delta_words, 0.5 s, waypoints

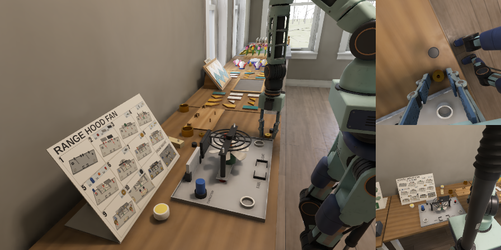R 338 511 939, 0 100 0, 84 0 -54, 43. Base. Camera 535, -2 44 90, 100 5 0

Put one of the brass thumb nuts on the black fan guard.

R right 1 close 27 B500500500
